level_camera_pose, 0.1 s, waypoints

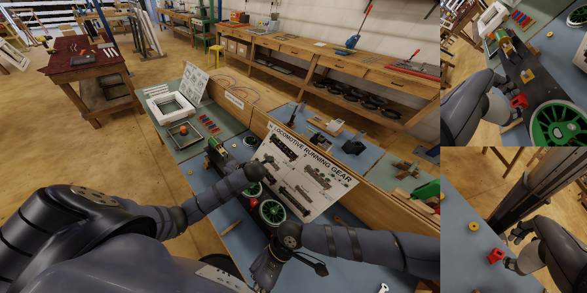R 151 682 7, 0 100 1, -63 1 -78, 31, tips 15 24 124, 24 69 125, 6 70 125, -10 40 66, -21 39 59. L 71 613 363, 0 100 0, 54 0 -84, 19, tips 16 -32 124, 24 -68 126, 6 -65 126, -10 -43 56, -22 -42 51. Base. Camera 771, 0 74 67, 100 0 0
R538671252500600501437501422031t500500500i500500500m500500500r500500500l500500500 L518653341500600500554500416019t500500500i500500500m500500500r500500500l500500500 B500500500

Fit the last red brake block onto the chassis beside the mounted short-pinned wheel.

R537680252500600501437501422031 L518657341500600500554500416004t501481494i498514497m500510496 B501500500
